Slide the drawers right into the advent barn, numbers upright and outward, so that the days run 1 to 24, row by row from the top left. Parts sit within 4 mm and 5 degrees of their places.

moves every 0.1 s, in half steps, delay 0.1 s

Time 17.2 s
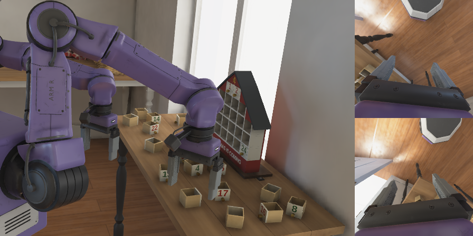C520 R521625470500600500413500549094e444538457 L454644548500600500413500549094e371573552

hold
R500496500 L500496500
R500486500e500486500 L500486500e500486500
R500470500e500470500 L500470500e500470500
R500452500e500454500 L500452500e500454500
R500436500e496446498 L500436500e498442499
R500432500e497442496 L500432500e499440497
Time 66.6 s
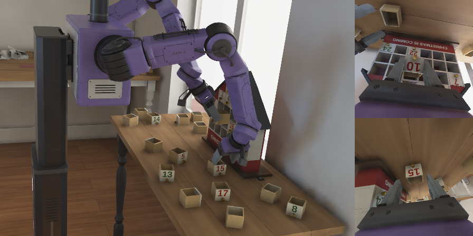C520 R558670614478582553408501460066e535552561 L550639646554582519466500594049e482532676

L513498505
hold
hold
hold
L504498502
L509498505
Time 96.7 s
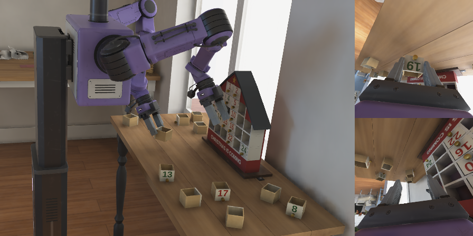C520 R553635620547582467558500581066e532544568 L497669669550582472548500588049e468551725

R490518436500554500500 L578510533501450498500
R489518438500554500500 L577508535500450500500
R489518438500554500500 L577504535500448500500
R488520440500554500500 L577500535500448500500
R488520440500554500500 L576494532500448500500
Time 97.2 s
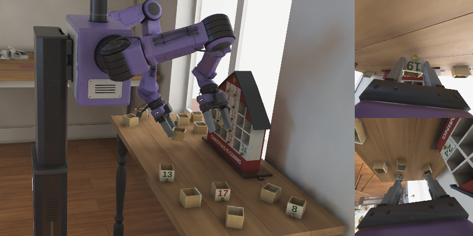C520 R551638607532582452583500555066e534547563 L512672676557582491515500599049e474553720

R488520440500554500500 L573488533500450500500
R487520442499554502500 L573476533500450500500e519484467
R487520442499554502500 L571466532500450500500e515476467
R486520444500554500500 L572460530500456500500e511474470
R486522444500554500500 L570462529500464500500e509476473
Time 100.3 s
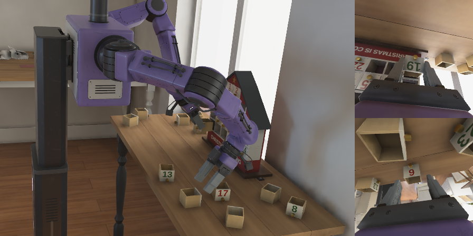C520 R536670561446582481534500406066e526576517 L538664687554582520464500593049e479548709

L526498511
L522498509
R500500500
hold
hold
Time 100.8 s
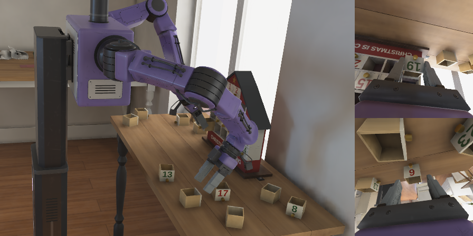C520 R536670561446582480534500406066e526576517 L542663689554582521464500593049e480548709

L500500500
hold
L502500501
L513500505
L524500510
L531500514
L532500512
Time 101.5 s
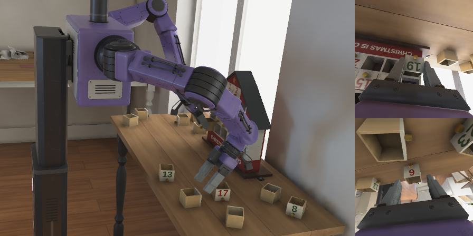C520 R536670561446582480534500406066e526576517 L544663689554582521464500593049e480548708

L524498510
L517498506500500500514
hold
hold
hold
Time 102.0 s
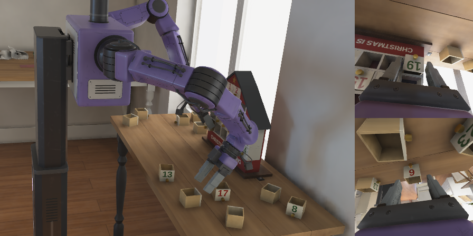C520 R536670561446582480534500406066e526576517 L548663691553582521464500593063e481549708

L496500498
L472500488
L447500475
L455500457
L481500445
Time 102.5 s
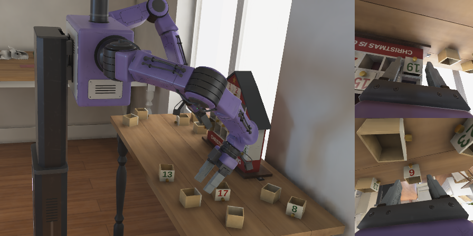C520 R536670561446582480534500406066e526576517 L544663689553582521464500593063e481548708

L522500462
L549502487e515512483
L556500508e510514494
L548500516
L529500513
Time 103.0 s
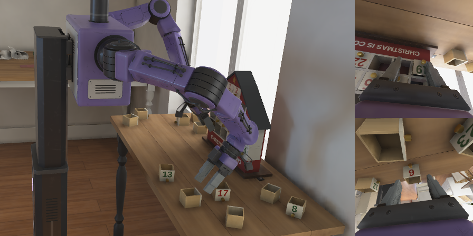C520 R536670561446582481534500406066e526575517 L549663685553582521463500593063e483549704

hold
hold
hold
L502498501
hold
R499502502 L498500499500500500503
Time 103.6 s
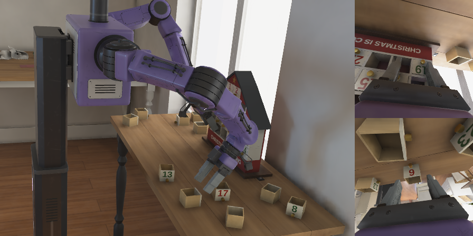C520 R536670561446582480534500406066e526575517 L552663686553582521464500593063e484550704

R495508504500498500500 L485500495
R492520507500496500500 L467502490
R487534504 L450500497500502500500
R485548499 L439502514
R484552496 L434504550500504500500
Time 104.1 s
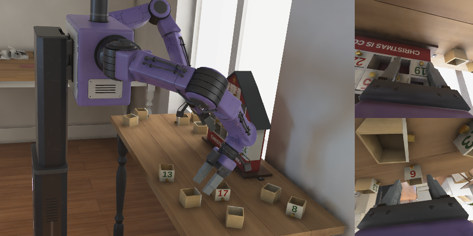C520 R535673562446582480536500407066e527576518 L548663685553582521464500593066e483549705

R487550495 L435506584500506500500
R490536497 L438506610500508500500
R494522499500500500460 L438506621500508500500e422498592
R497510501500498500460 L437506623500508500500
R500504500500498500460 L437506623500508500500
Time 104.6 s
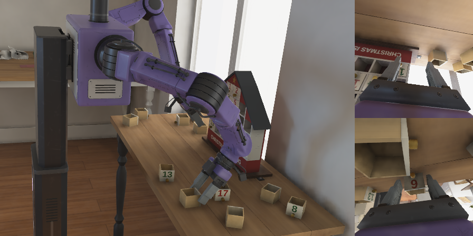C520 R532681561446582479536500407049e528580520 L536664700554582519468500595066e473547717

R500502500500500500490 L437506623500508500500
R500500500500500500490 L439508624500508500500
R498482499500500500490 L439508624500508500500
R500458500 L437510623500508500500
R500426500501496498500 L438516621500508500500
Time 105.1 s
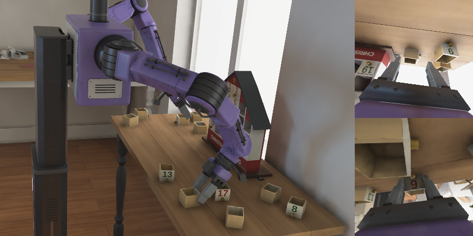C520 R532681562446582479536500407049e528580520 L524665724556582516473500596066e455548733

R500408504500490500500 L441524616500508500500
R502414510500476500500 L452526590
R505428516499464502500 L468520562
R510446521499454502500 L483514534
R511456522499450502500e523474539
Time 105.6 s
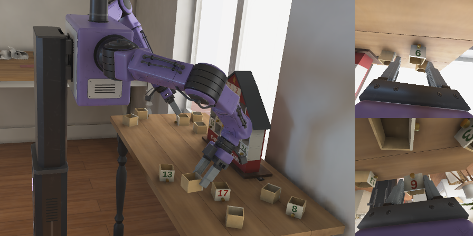C520 R533666563449582474545500411049e526573517 L513669744556582513478501597066e439553741

R511462523500448500500e522476540
R510462525500448500500e520474539
R510464525500446500500
R511464526500446500500
R511466526498448499500
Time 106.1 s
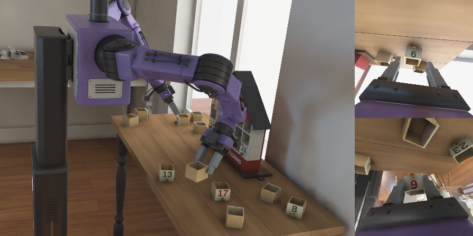C520 R535658567461582458573500432049e530567525 L513670746556582513478500597066e437554741

R512466529498448499500
R512466529500448500500
R511466530499448502500
R513466531500448500500
R513466531500448500500
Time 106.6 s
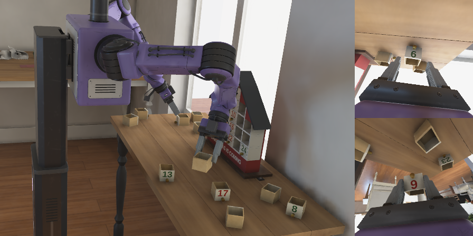C520 R537651573478582447592500462049e533561533 L513670746556582513478500597066e437554741

R513466531500446500500
R514468534500446500500
R514470534500448500500
R513470536500448500500
R513470536500448500500
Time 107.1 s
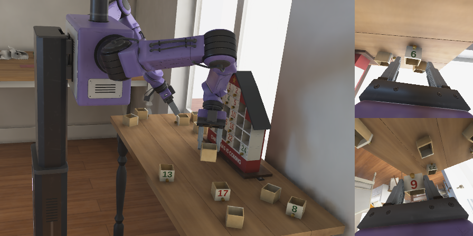C520 R540645579498582443600500497049e534553541 L513670746556582513478500597066e437554741

R514470539500448500500
R514470539500448500500
R513472540500448500500
R514472543500446500500
R512474542500446500500
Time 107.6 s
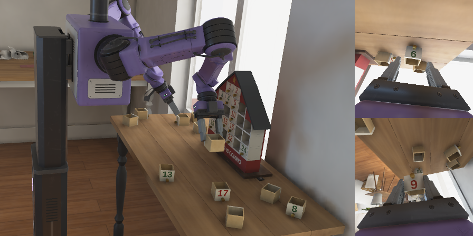C520 R543639587519582446595500532049e533547547 L513670746556582513478500597066e437554741

R514474543500446500500
R513476545500448500500e491480513
R513476545500448500500e492482512
R512478547500448500500
R512478547500448500500
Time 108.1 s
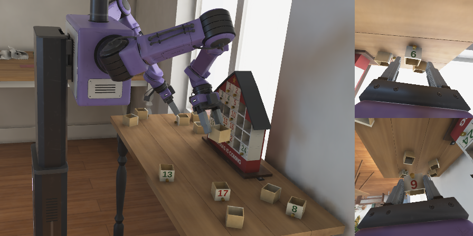C520 R545634595536582456577500564049e531542551 L513670746556582513478500597066e437554741

R513480549500448500500
R511482548500448500500
R512482551500446500500
R512482551500446500500
R509484552500446500500
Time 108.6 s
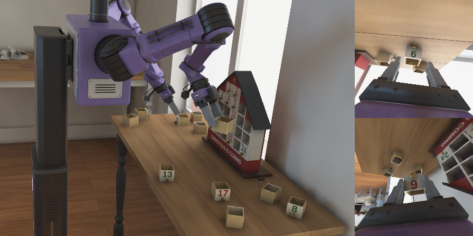C520 R548630605550582471550500587049e530538552 L513670747556582513478500597066e437554741

R509486552500448500500
R509488554500448500500
R509490554500448500500
R509492554501446498500
R509492554503446499500
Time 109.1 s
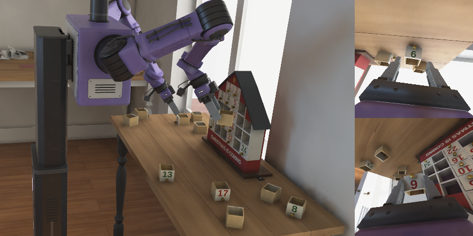C520 R549628615556582490516501599049e529536552 L513670746556582513478500597066e437554741

R509494554502448501500
R510496555502448501500e505514485
R515498555500448500500e507516486
R528500555500454500500e509520491
R539500551500462500500
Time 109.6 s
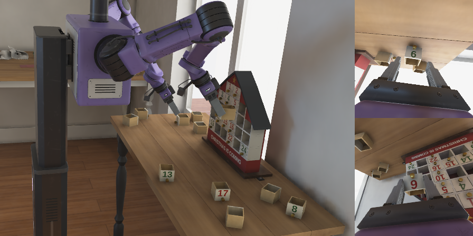C520 R551627626556582511481500598049e529538549 L513670746556582513478500597066e437554741

R541500539500476500500
R534500526
R522498514
hold
hold
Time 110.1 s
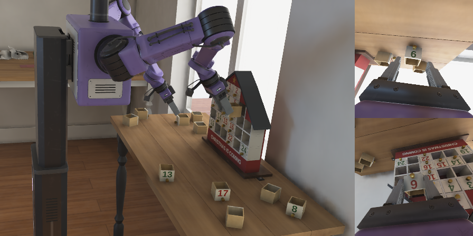C520 R558627633553582520464501593049e530540549 L513670747556582513478500597066e437554741

hold
hold
R506498501
R513498505501502498500
R523498507
R527498509
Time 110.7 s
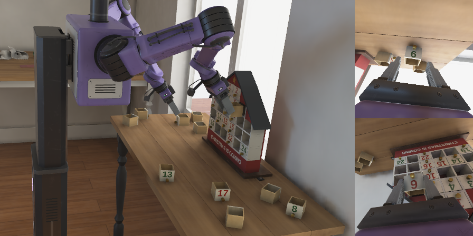C520 R559627634554582520464500593049e531540549 L513670746556582513478500597066e437554741

R523498507
hold
hold
R502500501
hold
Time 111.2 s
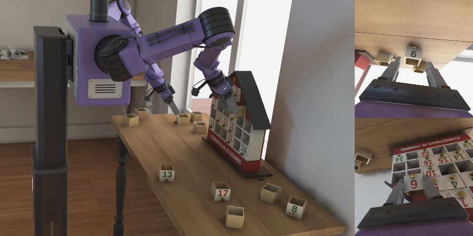C520 R563626635554582520465500594049e531541551 L513670746556582513478500597066e437554741

hold
hold
R513500505
R524500510
R532500512
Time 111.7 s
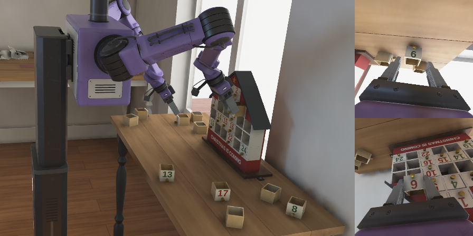C520 R563626635554581520465500594049e531541551 L513670746556582513478500597066e437554741

R532500512
R525500508
R517500506500500500514
hold
hold
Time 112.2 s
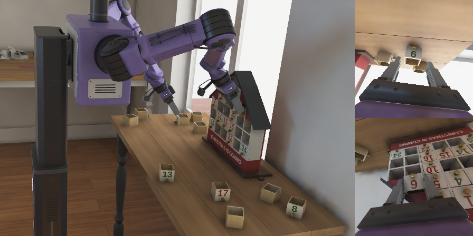C520 R569626637554582520465500594062e532542552 L513670747556582513478500597066e437554741

hold
R496500498
R470500489
R446500484
R436500501
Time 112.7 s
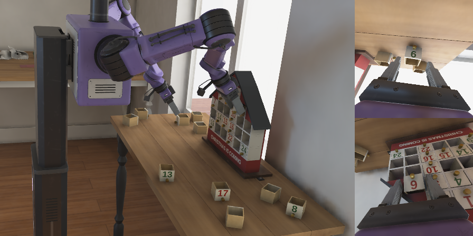C520 R567626637554582520465500594063e532542552 L513670747556582513478500597066e437554741

R451498526
R490498542
R528500541e509516531
R549502532
R548502520
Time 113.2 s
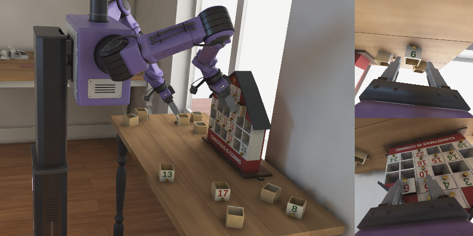C520 R563626642554582520465501594063e531541556 L513670747556582513477500597066e437554741

R530500511
R515498505
hold
hold
hold
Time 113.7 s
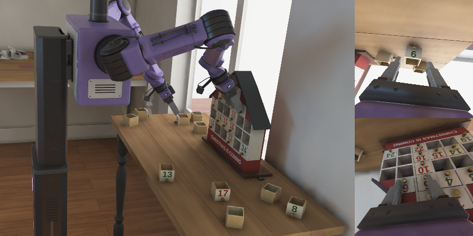C520 R568626644554582520465500594063e532543558 L513670746556582513478500597066e437554741

hold
R486500493500500500503 L506508496502496501500
R468502484 L512518495502492501500e519512498
R455506473500506500500 L516536495e524532501
R457510460500512500500 L514548498
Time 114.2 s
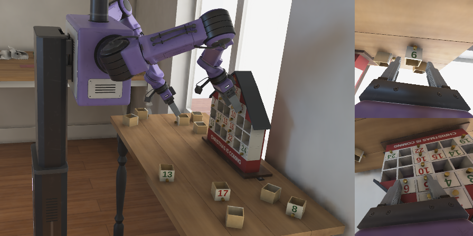C520 R565626642554582520465500594066e532543558 L514672746556582515475500597066e439554741

R470516444500526500500 L513554500
R486524430500538500500 L512550504
R499532419500548500500 L510536503
R506536413500552500500 L506522501500500500460
R507536411500552500500 L503508499500500500460
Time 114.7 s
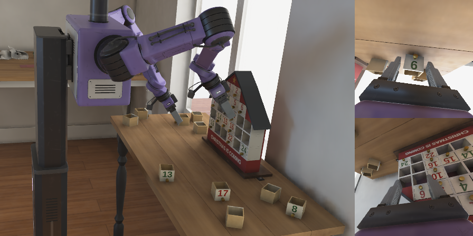C520 R561630631557582509485500599066e531541555 L516681746555582515474499597066e443563741

R505536411500552500500 L500502500500500500460
R505536411500552500500 L500502500500500500490
R505536411500554500500 L500498500500500500490
R505536411499554502500 L500480500500500500490
R502536411499552502500 L498456499
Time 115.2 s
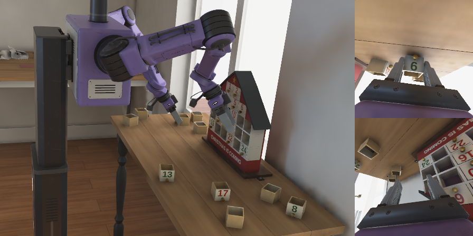C520 R562638613557582489521499598066e532543552 L517681746556582515474499597049e443564741

R502534411500552500500e507524477 L496424489
R501534411500552500500 L493400474500498500500
R501534411500552500500 L489392443
R501536411500554500500 L482396412499496502500
R502536413500554500500 L478406388499496502500
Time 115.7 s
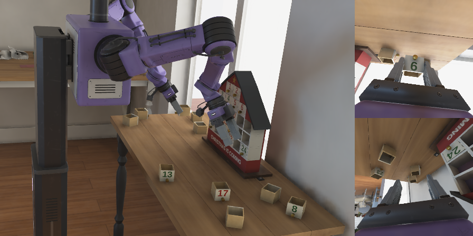C520 R563644596549582470553499585066e533547547 L516665741556582516474500596049e442551739

R500536412500554500500 L478414376e508412453
R502534413500552500500 L483422370500496500500
R500534412500552500500 L489426367500496500500
R499536414500552500500 L498432362500496500500
R499536414500552500500 L507438362
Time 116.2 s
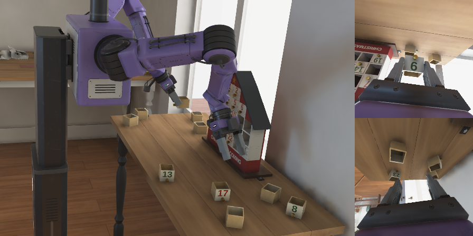C520 R563651579535582455580499560066e534552541 L513649717555582517471500596049e444533730

R501536415499552502500 L518446359500496500500e560448421
R500536417499552502500 L529452360e568458415
R497534418500552500500 L540460359500496500500e573470409
R497534418500552500500 L551468360e577480407
R498536416500552500500 L563480364499496502500
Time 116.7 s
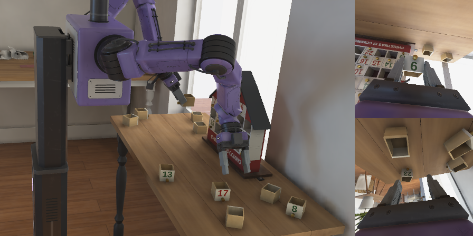C520 R563658563516582445596500528066e533557534 L518639690555582519468499595049e456523714

R499540419500552500500 L576488368
R499546419500552500500 L589500375
R498550425500550500500 L600506383498498499500
R499544441500538500500 L606512406
R498534461498526499500 L606512433498498499500
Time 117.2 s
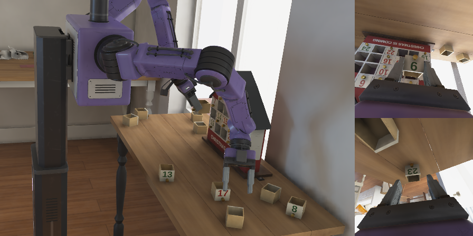C520 R563667547496582443600500494066e531564527 L534638666553582521466499594049e472524695

L587510466
R499508493 L561504491
R500502500500502500500 L534502504
hold
hold
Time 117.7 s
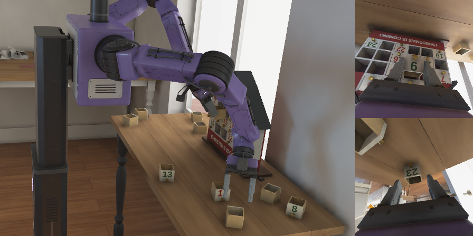C520 R563670543492582443599500485066e531567526 L548639660553582520465500594049e480530688

hold
hold
hold
L504496505
L507494508499498497500
L510494507
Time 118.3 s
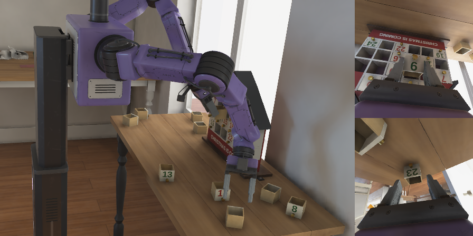C520 R563670543492582444599500485066e531567526 L548639660553582520465500594049e480531688

L512496506
L519498507
L524500510
L520500510
L512500506
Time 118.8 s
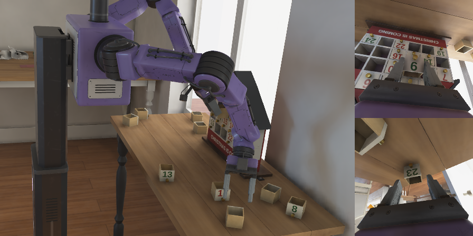C520 R563670543492582444599500485066e531567526 L551638661554582520464500593049e480531688

hold
hold
hold
L513500505
L524498510
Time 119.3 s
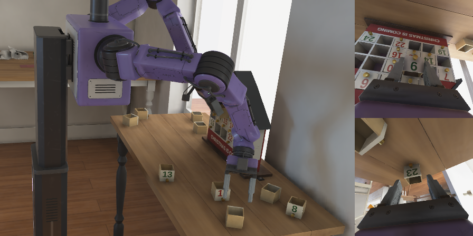C520 R563670543492582444599500485066e531567526 L553639662554582521464500593049e481532689

L531498514
L531498514
L526500511
L517500506500500500514
hold
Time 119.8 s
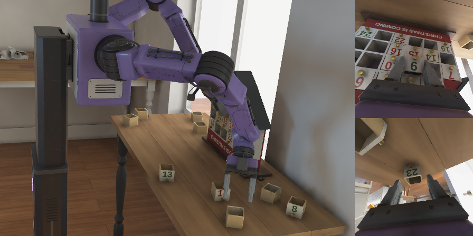C520 R563670543492582444599500485066e531567526 L558639664554582520464500593049e482534689

hold
hold
L496498498
L471500490
L449500476
L455500457
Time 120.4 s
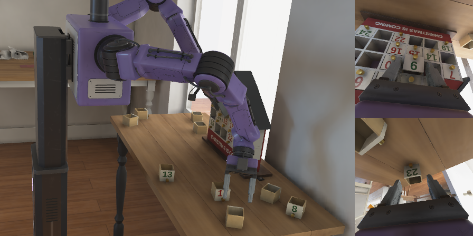C520 R563670543492582444599500485066e531567526 L558638664554582520464500593063e482534689

L482498446
L522498462
L548500489
L555502510
L547502517
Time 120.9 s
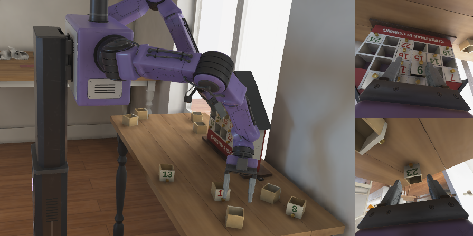C520 R563670543492582444599500485066e531567526 L556638657554582521464500593063e483534685

L529500513
hold
hold
hold
hold
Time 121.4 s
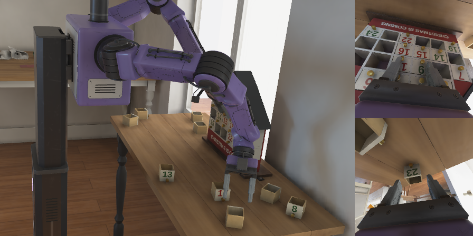C520 R563670543492582444599500485066e531567526 L562638659554582520464500593063e484536686

R500500500
R500500500500498500500 L500500500500500500503
R496508500500494500500 L485500495
R492518498500490500500 L468500488
R492534494 L447498489500506500500
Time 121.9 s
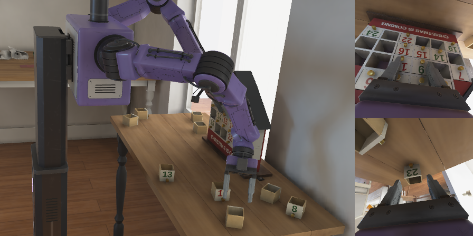C520 R562671543493582443599500487066e531567526 L561638659554582520464500593066e484536686

R493546487 L436494499500512500500
R497552485 L432490524500526500500
R497550485500498500500 L431488548500536500500
R498536490 L432490567500546500500
R499520497500498500460 L435492575500550500500
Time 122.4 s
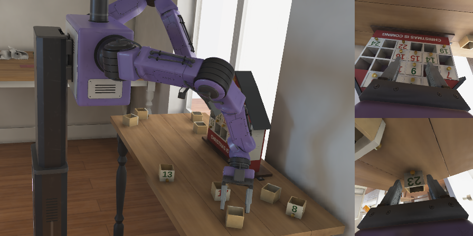C520 R561680541494582443599500490066e532571527 L549637662557581513477500597066e479530691

R500508500500500500460 L439498581500552500500
R500502500500500500460 L444502584502552501500e425496603
R500502500500500500490 L451510587501550503500
R500498500500500500490 L459516589501550503500
R500480500500500500490e496492487 L467524591499550502500
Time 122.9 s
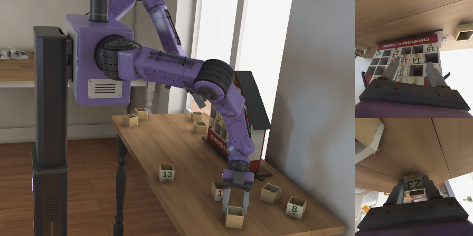C520 R561681540494582443600500490049e532573527 L538637678557582493512500599066e464527710

R500456500 L475528593500552500500
R499430506500496500500 L481534594500552500500
R499416515500490500500 L486538594500552500500
R498430535498476499500 L490544594500550500500
R496452552498464499500 L498546593500550500500
